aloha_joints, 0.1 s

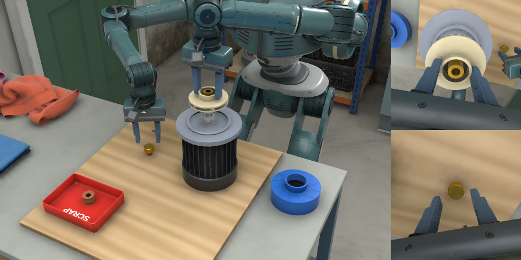R joints 91 41 -95 93 -89 85 -156, 496 -196 73, -1 0 -100, 46 -89 0, 47. L joints 116 7 -95 66 -66 99 -121, 498 4 284, 0 0 -100, 0 -100 0, 47. Torso joints 330. Base. Camera 1435 504 936, -70 -41 -59, -48 88 -3
[2.016, 0.128, -1.654, 1.147, -1.156, 1.723, -2.109, 0.43, 1.586, 0.719, -1.666, 1.625, -1.560, 1.489, -2.719, 0.42, 0.330, 0.000, 0.000, 0.000]

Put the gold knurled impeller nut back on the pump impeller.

[1.996, 0.137, -1.663, 1.175, -1.167, 1.700, -2.097, 0.34, 1.563, 0.713, -1.704, 1.617, -1.580, 1.437, -2.720, 0.38, 0.329, 0.000, 0.000, 0.000]
